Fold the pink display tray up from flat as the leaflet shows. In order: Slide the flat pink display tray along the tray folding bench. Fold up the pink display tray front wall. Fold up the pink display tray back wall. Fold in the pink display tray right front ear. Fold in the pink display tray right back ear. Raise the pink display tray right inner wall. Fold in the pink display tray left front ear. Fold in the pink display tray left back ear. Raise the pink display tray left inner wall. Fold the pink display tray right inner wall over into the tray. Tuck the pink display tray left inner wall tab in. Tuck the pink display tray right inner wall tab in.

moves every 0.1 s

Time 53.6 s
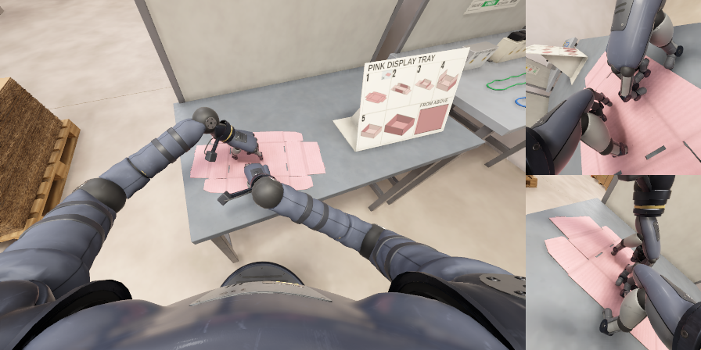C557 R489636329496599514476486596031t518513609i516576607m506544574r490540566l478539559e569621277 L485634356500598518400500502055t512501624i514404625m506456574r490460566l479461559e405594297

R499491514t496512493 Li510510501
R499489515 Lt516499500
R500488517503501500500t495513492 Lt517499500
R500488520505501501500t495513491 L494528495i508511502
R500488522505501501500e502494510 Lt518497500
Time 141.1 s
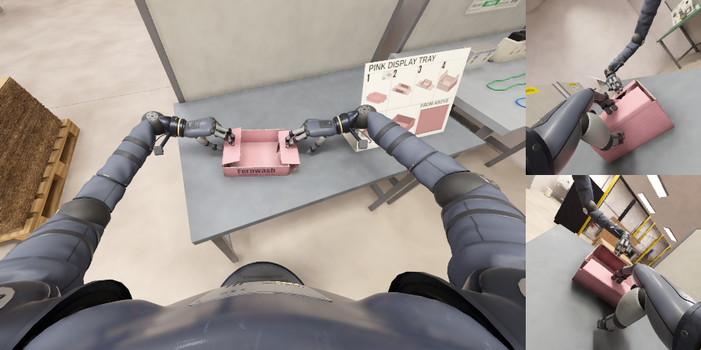C557 R532624360452588500412452497080t515499625i524594626m506595625r490541566l479539559e604585293 L465620359559580506419559502036t516476623i523424625m506425624r490460564l479461557e397599286

L507510502506499508500t501483496i499510498m500510498r500500497l501499497
Ri501499500 L505508501506498512500t499509502i500500501m500499502r500500502l500500502
L507508501506498515500t499513503m500495503r500500502l500500502e490491500
L507510502505498517500t499511503m500496503r500500503l500501503
Ri500500499 L503511502506498516500t500501500i501502500m500501500
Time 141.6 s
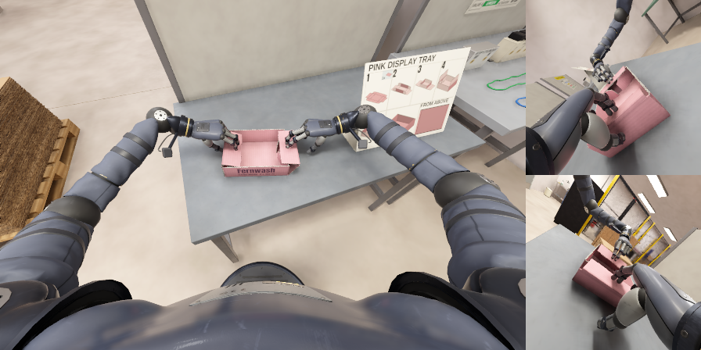C557 R531624360452588500412452497080t515499625i524594625m506595625r490541566l479539559e604585293 L467623359537591518407537505043t515483625i523425626m506425626r490460565l479461559e393595285

L500513501507497514500t500496500i501501500l500500501
Rm499486502 L499514500506497512500t501492499i500502500m500503499
L499512501503498509500t501490498i499503499m500504499r500500499l500499499
L498510502501499506500i499504499r500500498l500499498
Ri500499501 L498509502500499505500t500495499i500504499m500503499r500500497
